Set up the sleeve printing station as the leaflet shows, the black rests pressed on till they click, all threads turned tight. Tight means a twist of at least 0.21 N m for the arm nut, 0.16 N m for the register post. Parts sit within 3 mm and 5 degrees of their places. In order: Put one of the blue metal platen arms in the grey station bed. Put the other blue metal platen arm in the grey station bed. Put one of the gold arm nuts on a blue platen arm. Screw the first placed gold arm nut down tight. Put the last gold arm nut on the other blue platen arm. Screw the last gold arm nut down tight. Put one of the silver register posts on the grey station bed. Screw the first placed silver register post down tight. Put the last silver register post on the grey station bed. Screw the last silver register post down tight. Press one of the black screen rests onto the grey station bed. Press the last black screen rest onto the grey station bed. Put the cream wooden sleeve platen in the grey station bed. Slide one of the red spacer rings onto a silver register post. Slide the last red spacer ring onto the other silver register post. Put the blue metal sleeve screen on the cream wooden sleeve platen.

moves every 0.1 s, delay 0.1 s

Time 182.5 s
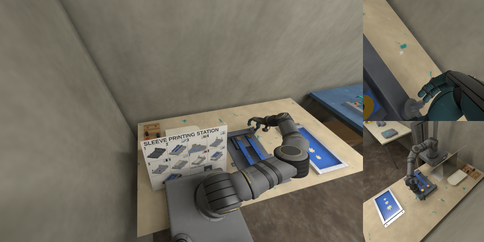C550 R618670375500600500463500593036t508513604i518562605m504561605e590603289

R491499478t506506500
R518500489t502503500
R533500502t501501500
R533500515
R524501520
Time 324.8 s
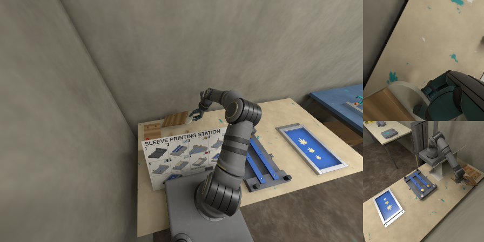C550 R514657390415552503551585484003t512533603i518549605m504550605e548576319

R513496521500488498500
R516495517500490498500
R522493511500493498500
R526492507499495497500
R532491503499497497500
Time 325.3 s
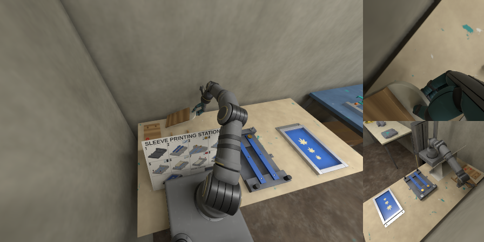C550 R520655398417554487555583494003t512533603i518549605m504550605e546588327

R536490500499498496500t505518492i498487494m500493496
R539489498500499495500
R539488496499500495500
R537487496499501495500i500488495m500493497
R534487495499501494500
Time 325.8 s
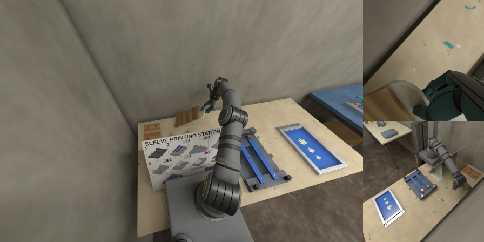C550 R536651398421560484561579494004t513533603i517549604m504550605e548591327

R530487495499501493500
R526486494499502493500
R523485494499503493500
R522485493498503493500
R519486493498503493500
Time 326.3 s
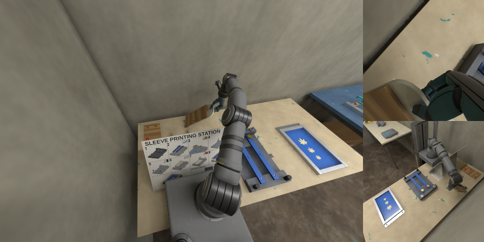C550 R550645396427567485568572492004t513533603i518549605m504550605e550589325

R517487493499503493500
R514489493499503494500
R512490494499503495500
R510492495498503496500
R508492496499502496500
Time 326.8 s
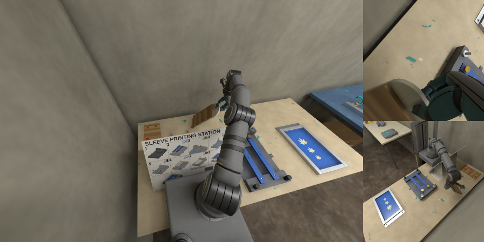C550 R558640393434574487575564486004t514533603i518549605m504549605e551585323

R507493496499502497500
R506494496499502497500
R505495497
R504496498500501498500
hold
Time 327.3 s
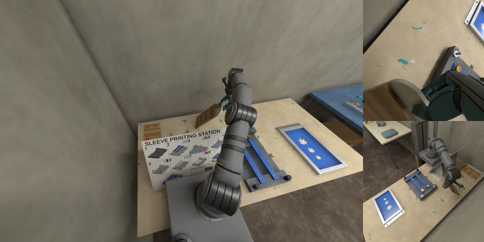C550 R561638391437577488578561483004t514533603i518549605m504549605e551583322

hold
hold
hold
R500496499499501498500
R500493498498501496500
R501489497498502493500
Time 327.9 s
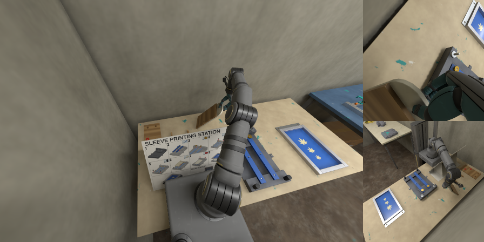C550 R561637391439578488579559482004t514533603i518549605m504549605e550582322

R501486497498502491500
R502482496497502489500
R502479495496502488500
R502477495496501487500
R502477494497500486500m500495498
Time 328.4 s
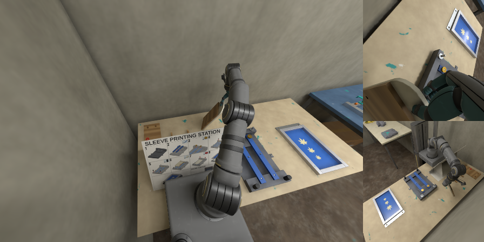C550 R562631389450585487586547478004t514532603i518549605m504549605e547580322

R500479495497497487500
R500483495498494488500e492489495
R499486496498492489500
R499487496499491490500
R498488496499491490500
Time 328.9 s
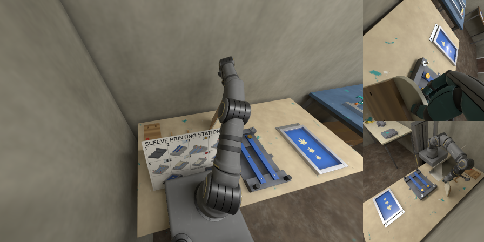C550 R563623387469593481594528481003t516532604i518549605m504547604e542576320

R499489496499492491500t500519491i499487494m500497499
R499491497499494493500
R499493498499496495500
hold
R500498499500499499500
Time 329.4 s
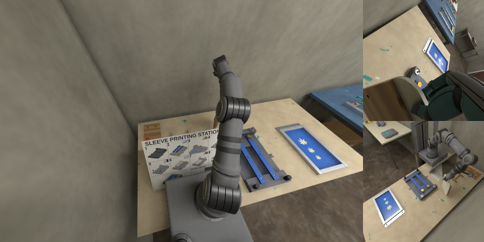C550 R563619385484596477599514492003t515533603i517549604m503548605e538571317

hold
hold
hold
R501496500500498500500t500518492
R501493500499496500500
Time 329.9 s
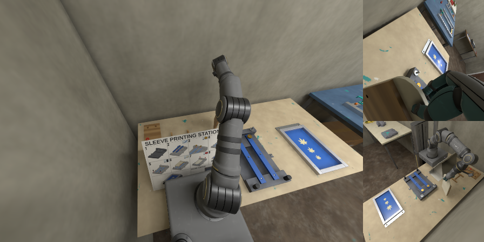C550 R563619385485596477599514493003t515533603i517549604m503548605e538570317

R502490500499494499500t499517492i499488495
R502487499499492499500
R502483499500489499500
R503480498500487499500t500516493m501497499
R503478498499485499500i501489496
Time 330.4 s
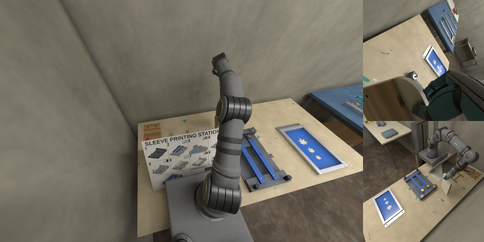C550 R564614385489596474599513505003t514533603i516549604m503548605e538567314

R504477498499483499500
R505477498499482499500
R506478497499483498500
R506481495499483498500
R507484494499483499500
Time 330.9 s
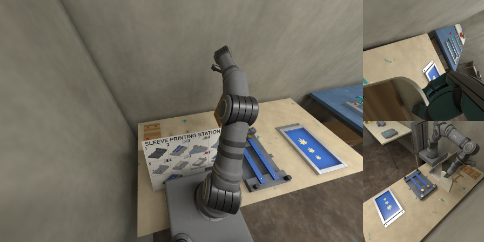C550 R566605384497596471595511528004t514533603i517550605m504549605e538563310

R509487492500483499500
R511490491500483500500
R512493489500482500500
R513495488500482500500
R513496488501483499500
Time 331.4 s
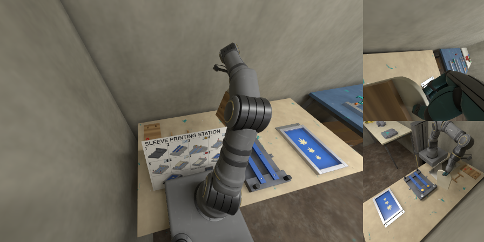C550 R570600380507595471584510553004t514533603i517550605m504549605e538556300

R513496488501483499500
R513496488501483500500
R513496488500482500500
R513496488500483500500
R513496488500483499500
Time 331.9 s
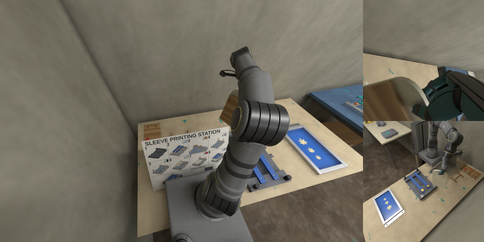C550 R577599375515596475567509574004t514533603i517550605m504549605e537551289

R513496488501483499500
R513497487501483500500
R513497487500483500500
R514497487500482500500
R514498487500482500500
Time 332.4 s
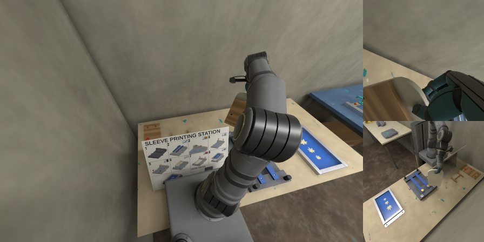C550 R583598370522596481545508589004t514533603i517550605m504549605e536549281

R514498486500482500500
R513499486500483500500
R513500486500483499500
R513500486500482499500
R513501485500482500500
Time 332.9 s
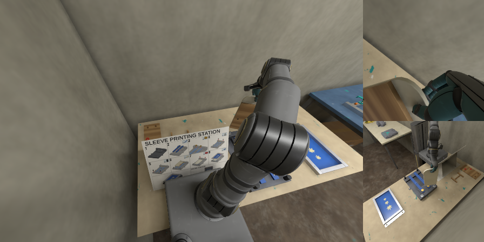C550 R590598363527596489516507598004t514533603i517550605m504549606e534548275

R514501485500482500500
R514501485500482500500
R514502485500482500500
R513502485500483500500
R513503484500483500500
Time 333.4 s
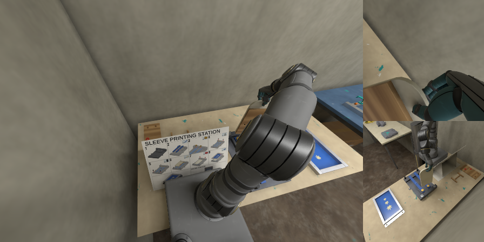C550 R595599357529596496491507599004t514533603i517550605m504549606e535548275

R513504485499483500500
R512511486499484500500
R510518489499487499500
R506522493500492499500
R503521497500496500500
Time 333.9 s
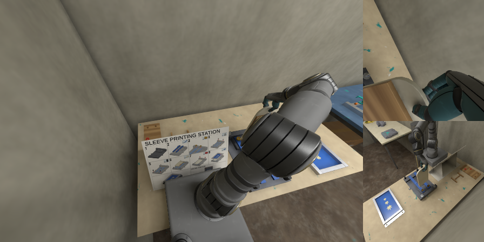C550 R601603350529596503466507594004t513533603i517550605m504549606e539548276

R501517499
R500512500
R499507500
hold
hold
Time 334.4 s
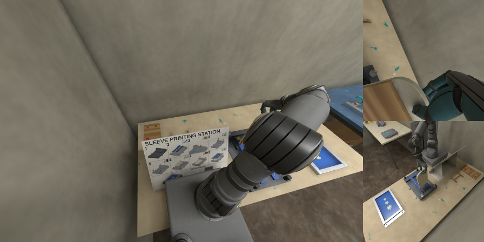C550 R602611349529596504463507593004t513533603i517550605m504549606e540549277

hold
R500500502
R499502502500501499500
R498504504500503499500
R497506504500504499500
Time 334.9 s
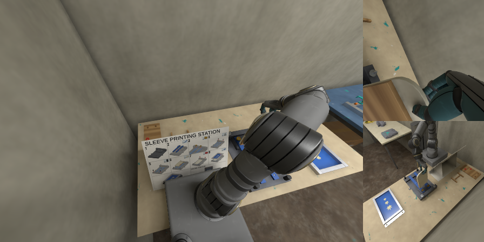C550 R602611350529596504463507593004t513533603i517550605m504549606e540549277

R497507505500505499500
R498507505501505499500
R498507505
R498506504500502500500
R499505502
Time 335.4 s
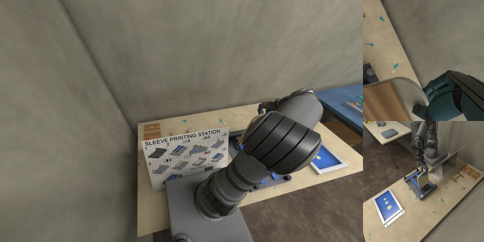C550 R601615351531595503470507595004t513533603i517550605m504549606e540549277

R499504501500501500500
hold
Rm499495497
hold
hold
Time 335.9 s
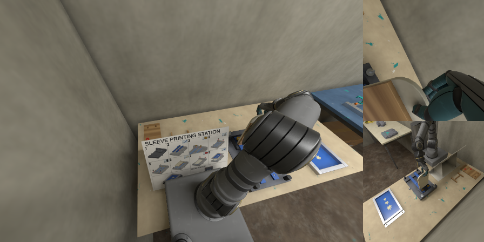C550 R601617352531595503471507595004t513533603i517550605m504549605e540549277

hold
R501499501
R502499501
R502500502
R502500502
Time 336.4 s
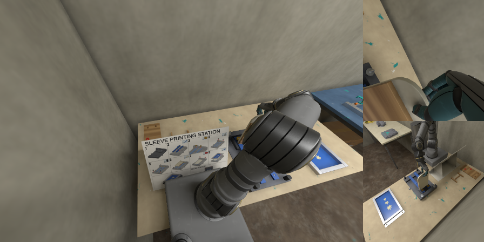C550 R601617352531595503471507595004t513533603i517550605m503549605e540549277

R502499502
R502499501
hold
R501499501
hold
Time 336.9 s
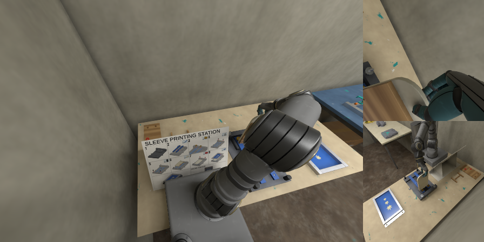C550 R602617352531595503471507595004t513533603i517550605m503549605e541549278

hold
hold
R499499500
hold
R499499500
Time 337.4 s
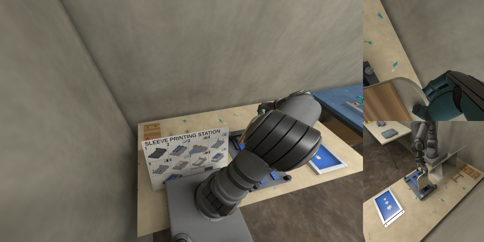C550 R602617352531595503471507595004t513533603i517550605m503549605e541549278

R499500500
hold
R499500500
R499500501
R499501501
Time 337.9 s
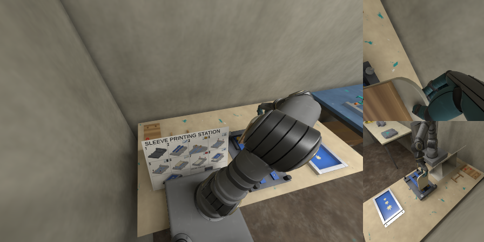C550 R602617352531595503471507595004t513533603i517550605m503549605e541549278

R498501500500500499500
R498500498
R499499494502499499500
R501499491504500500500
R502499486506500501500
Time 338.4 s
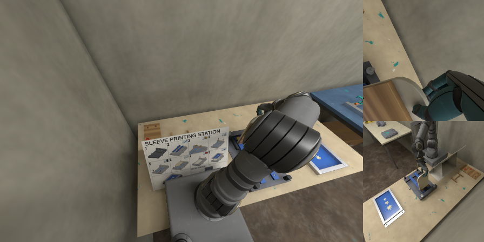C550 R601618351532595503471506595004t513533603i517550605m503549605e540549277

R502499483508500502500
R503499479509500502500
R503500476510500502500
R505502472512501503500
R506504470513501503500
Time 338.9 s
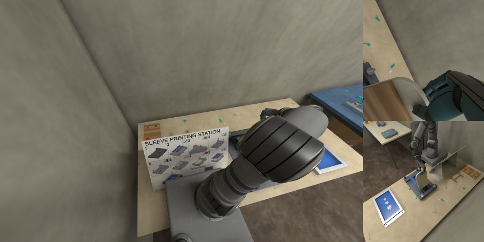C550 R602618344529594515471494595004t513533603i517550605m503549605e537548273

R507505469514501503500t500515493i500488495m501496498
R507508469513500503500
R507510470513500503500
R507511471512501503500
R506512472512501503500
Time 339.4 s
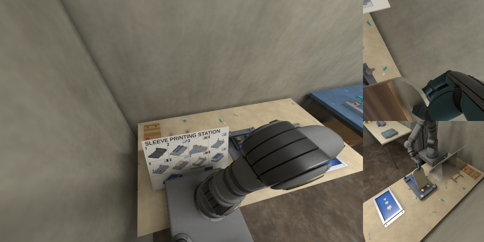C550 R606621329525590537473470591004t513532603i518549604m504549604e538548271

R506514472511501503500m500497499
R506515473510501503500
R505515476509501503500
R504515479509501503500e523506499
R504514482508501502500
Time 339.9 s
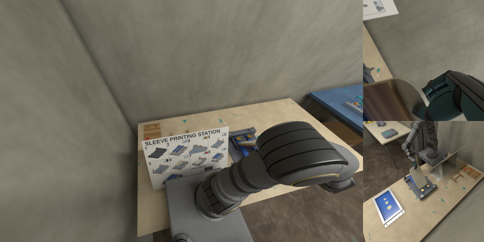C550 R608626318522584550476455586004t513532603i518549604m504549604e545549272

R503513484507501502500
R503511488505500502500
R502509490504500501500
R502508493503500501500
R501505496
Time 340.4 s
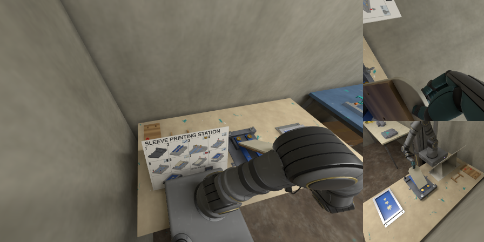C550 R610631311520578559479445581004t513532603i518549604m504548604e554552271

hold
hold
Rt501517493m500498500
hold
hold
hold
R499500502
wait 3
R500501500500500500500
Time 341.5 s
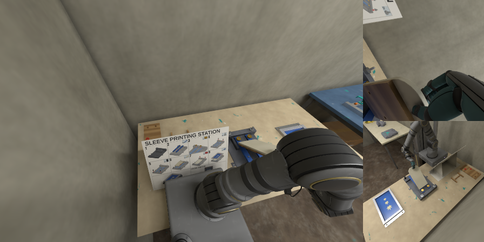C550 R610632310520577560479443580004t514532603i518549604m504549605e556553271

R500503498501500501500
R501507495503501501500
R502510491505501502500
R503514488507501503500
R503517486508501503500
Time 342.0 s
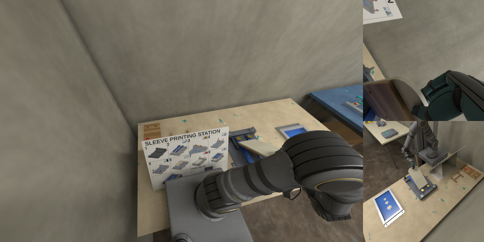C550 R610635306518574565482438576004t514532603i518549604m504549605e562556270

R503520485509502503500
R503522484509502504500
R503523485510502504500
R503524486510501504500
R502524487509501504500e527529484
